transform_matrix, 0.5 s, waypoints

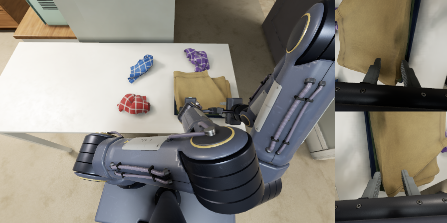R 379 -208 886, 48 21 -85, 85 12 51, 40. L 357 -53 887, 52 -7 -85, -85 -12 -51, 40. Base. Head 9 66. Camera 30 7 1557, 40 6 -91, 15 -99 0
right matrix: -0.206 0.854 0.477 0.379 0.971 0.116 0.211 -0.208 0.125 0.507 -0.853 0.886; gripper: 0.040
left matrix: 0.067 -0.851 0.521 0.357 -0.990 -0.119 -0.068 -0.053 0.120 -0.511 -0.851 0.887; gripper: 0.040
base: 0.000 0.000 0.000
head: 0.149 1.150

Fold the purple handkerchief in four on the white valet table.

right matrix: -0.190 0.910 0.368 0.377 0.972 0.120 0.204 -0.206 0.141 0.396 -0.907 0.906
left matrix: 0.082 -0.907 0.413 0.357 -0.988 -0.127 -0.082 -0.054 0.127 -0.402 -0.907 0.908
head: 0.146 1.149
